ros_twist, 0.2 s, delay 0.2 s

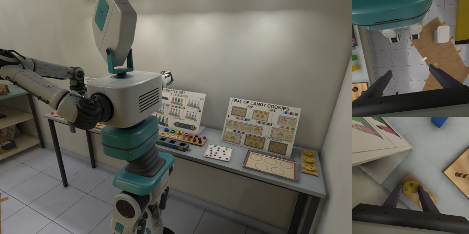R 369 -672 23, 0 0 -100, 86 51 0, 54. L 300 41 244, 0 0 -100, 0 100 0, 128. Base. Camera -515 757 688, 37 -85 -38, -92 -40 1

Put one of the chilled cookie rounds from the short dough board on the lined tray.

right_twist: {linear: {x: 0.015, y: 0.027, z: 0.090}, angular: {x: 0.00, y: 0.01, z: -0.04}}
right_gripper: {position: 0.051}
left_twist: {linear: {x: 0.000, y: 0.000, z: 0.000}, angular: {x: 0.00, y: 0.00, z: 0.00}}
left_gripper: {position: 0.128}
cmd_vel: {linear: {x: 0.000, y: 0.000}, angular: {z: 0.00}}
